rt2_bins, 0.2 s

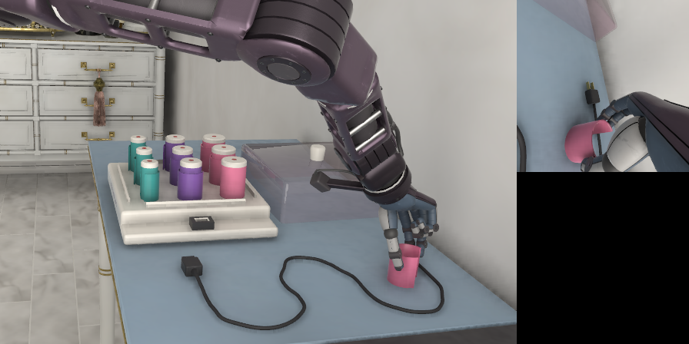R 434 -536 39, -4 -29 -96, 99 -15 1, 44, tips 13 9 105, 20 66 105, 5 66 105, -9 34 55, -18 33 50. Base. Camera -449 -709 418, 87 40 -30, 44 -90 7

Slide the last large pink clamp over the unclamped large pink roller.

0 129 129 132 128 128 128 167 129 135 126 127 124 128 128 124 127 128 128 126 128 128 127 128 128 128
